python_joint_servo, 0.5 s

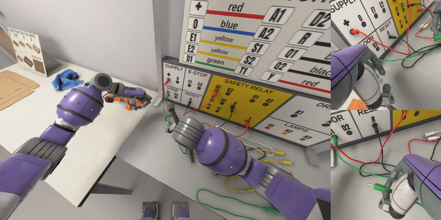R joints 41 26 -55 131 9 -105 135, 381 -23 903, 24 58 -78, 48 -77 -43, 0, tips 18 36 106, 19 57 108, 6 45 62, -10 43 55. L joints 54 33 -30 87 79 -72 -35, 507 112 914, -11 -23 -97, -49 86 -15, 11, tips 17 -29 107, 17 -66 108, 7 -44 74, -10 -40 66. Torso joints 477. Base. Head 0 52. Camera 138 0 1360, 62 0 -79, 0 -100 0
right.servo_j([0.720, 0.447, -0.955, 2.286, 0.151, -1.839, 2.350])
right.gripper.move(0.000)
right.move_thumb(0.018, 0.036, 0.106)
right.move_index(0.019, 0.057, 0.108)
right.move_middle(0.006, 0.045, 0.062)
right.move_ring(-0.010, 0.043, 0.055)
left.servo_j([0.945, 0.572, -0.518, 1.526, 1.378, -1.265, -0.608])
left.gripper.move(0.011)
left.move_thumb(0.017, -0.029, 0.107)
left.move_index(0.017, -0.066, 0.108)
left.move_middle(0.007, -0.044, 0.074)
left.move_ring(-0.010, -0.040, 0.066)
torso.move(0.477)
base.move(0.000, 0.000, 0.000)
head.move(0.000, 0.908)

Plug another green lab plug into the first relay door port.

right.servo_j([0.545, 0.485, -0.601, 2.246, 0.213, -1.837, 2.693])
right.move_thumb(0.020, 0.055, 0.094)
right.move_index(0.022, 0.039, 0.095)
right.move_middle(0.007, 0.045, 0.062)
right.move_ring(-0.010, 0.042, 0.056)
left.servo_j([0.945, 0.571, -0.519, 1.524, 1.377, -1.265, -0.609])
left.move_thumb(0.017, -0.028, 0.106)
